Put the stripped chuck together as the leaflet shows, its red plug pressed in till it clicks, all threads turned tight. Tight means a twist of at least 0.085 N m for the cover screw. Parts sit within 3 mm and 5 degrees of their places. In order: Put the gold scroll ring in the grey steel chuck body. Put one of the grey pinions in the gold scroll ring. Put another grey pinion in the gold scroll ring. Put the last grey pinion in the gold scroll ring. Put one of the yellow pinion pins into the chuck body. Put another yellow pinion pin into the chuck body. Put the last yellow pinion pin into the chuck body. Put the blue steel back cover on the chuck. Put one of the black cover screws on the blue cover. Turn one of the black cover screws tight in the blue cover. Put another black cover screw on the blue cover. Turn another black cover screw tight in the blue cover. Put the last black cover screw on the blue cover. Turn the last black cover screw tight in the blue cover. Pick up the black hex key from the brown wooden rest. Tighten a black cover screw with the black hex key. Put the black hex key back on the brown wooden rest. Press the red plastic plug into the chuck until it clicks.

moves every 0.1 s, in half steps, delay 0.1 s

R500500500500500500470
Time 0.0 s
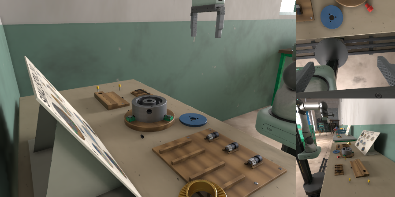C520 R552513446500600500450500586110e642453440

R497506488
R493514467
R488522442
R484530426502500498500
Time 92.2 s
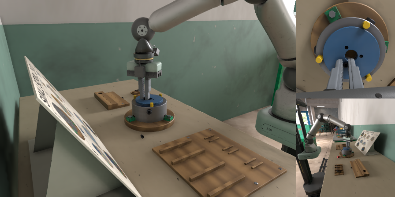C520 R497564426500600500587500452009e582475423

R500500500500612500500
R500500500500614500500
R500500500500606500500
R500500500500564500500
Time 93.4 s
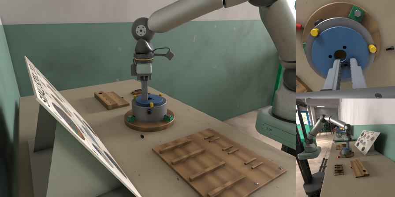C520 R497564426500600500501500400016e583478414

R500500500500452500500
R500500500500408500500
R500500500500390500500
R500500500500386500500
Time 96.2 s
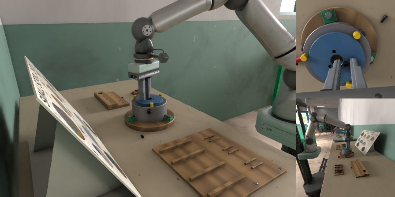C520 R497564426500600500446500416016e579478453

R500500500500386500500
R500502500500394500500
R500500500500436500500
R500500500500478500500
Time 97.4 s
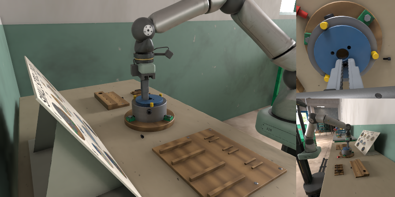C520 R497563426500600500525500403009e578481460

R500500500500592500500
R500500500500610500500
R500500500500612500500
R500500500500614500500
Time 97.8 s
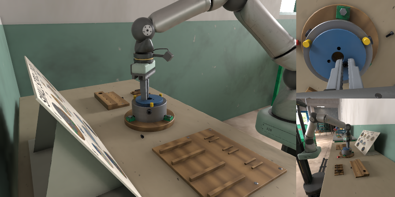C520 R497564426500600500459500409009e579479455

R500500500500614500500
R500500500500612500500e504492478
R500500500500612500500
R500500500500614500500
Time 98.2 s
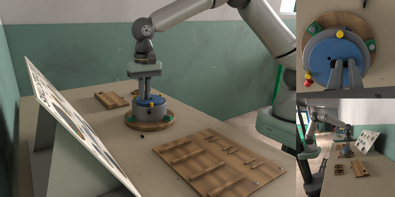C520 R497564426500600500404500473009e580476449

R500500500500614500500
R500500500500614500500
R500500500500614500500
R502500500500614498500
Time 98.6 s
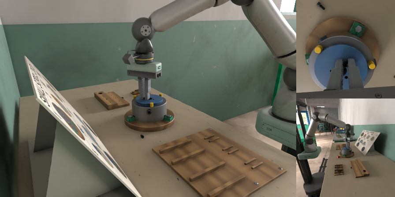C520 R497564426499600500417500556009e581475443

R502500500500614498500
R502500500500614500500
R502500500500612500500
R502500500500612500500
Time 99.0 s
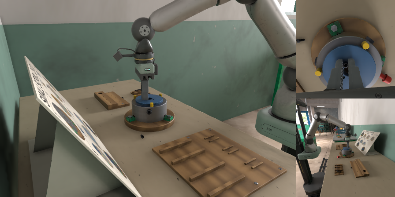C520 R497564426499600500490500599009e582474437

R502500500500614500500
R502500500500614500500
R502500500500612498500
R502500500500612500500e500502482
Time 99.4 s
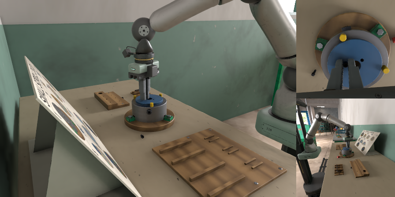C520 R497564426499600500570500572009e582474431

R502500500500614500500
R500500500498614500500
R500500500500614500500
R500500500500614500500
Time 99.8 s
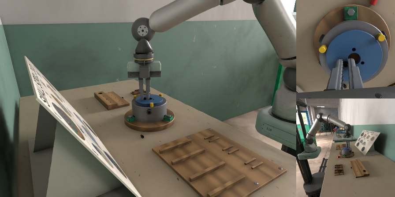C520 R497564426500600500600500493009e582475426

R500500500500612500500
R500500500500614500500
R500500500500614500500
R500500500500612500500
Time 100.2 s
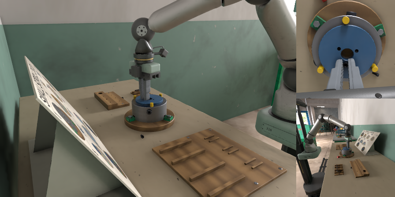C520 R497564426500600500559500419009e583476420

R500500500500606500500
R500500500500566500500
hold
hold
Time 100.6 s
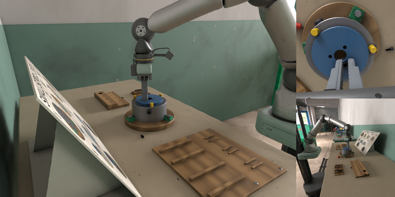C520 R497564426500600500502500400009e583478414

R500500500502500500500
hold
R500500500500500500500
R500500500500500500510
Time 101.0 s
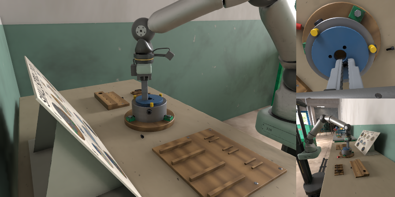C520 R497564426500600500501500400009e583478414

R500500500500500500507
R500500500500492500500
R500500500500452500500
R500500500500410500500
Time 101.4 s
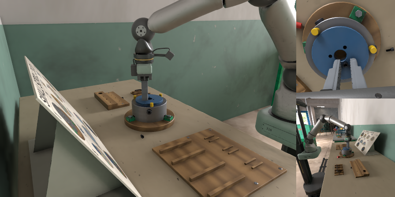C520 R497564426500600500509501400016e583478414

R500500502500392500500
R500500500500388500500
R500500500500388500500
R500500500500388498500
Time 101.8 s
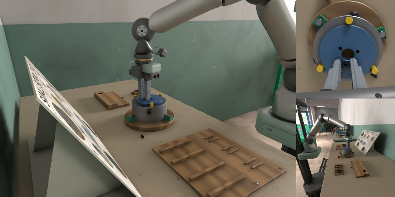C520 R497564426499600500572501430016e583476420

R500500500500388498500
R500500498500388500500
R500500500500388500500
R500500500500388500500
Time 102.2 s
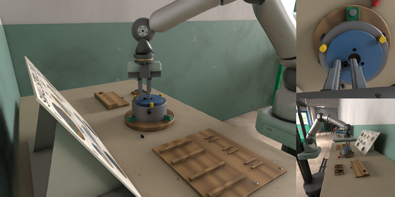C520 R497564426500600500598500519016e582475425

R500500500500388500500e498496534
R500500500500388500500
R500500500500388498500
R500500500500388498500
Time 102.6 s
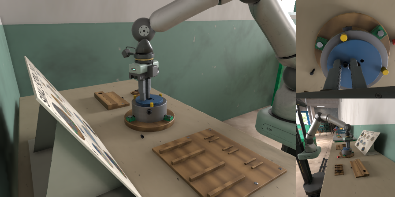C520 R497564426500600500549500587016e582474432

R500500500500388500500
R500500500500388500500
R500500500500388500500
R500500500500388500500
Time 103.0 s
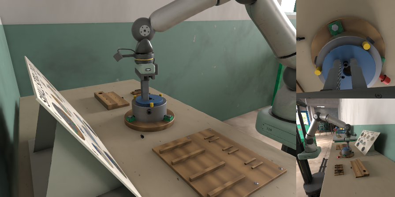C520 R497564426500600500466500594016e581474438

R500500500500388500500
R500500500500388500500
R500500500500388500500
R502500500500388500500
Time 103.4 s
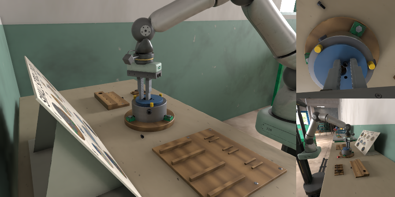C520 R497564426500600500407500536016e581475443

R500502500500388500500
R500502500500388500500e493510533
R500500500500388500500
R500498500500388500500
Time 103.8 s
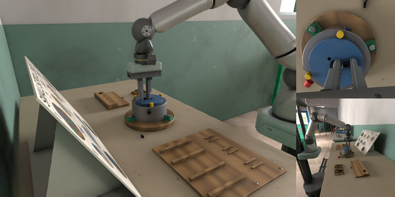C520 R497564426500600500412500452016e580476450

R500500498500388500500
R500500500500388500500
R500500502500388500500
R500502500500396500500
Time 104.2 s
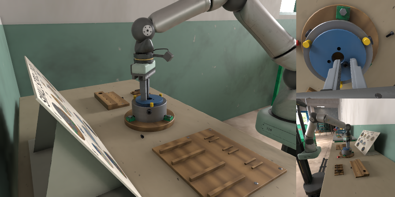C520 R497564426500600500479500402016e578479456

R500500500500436500500
hold
hold
hold
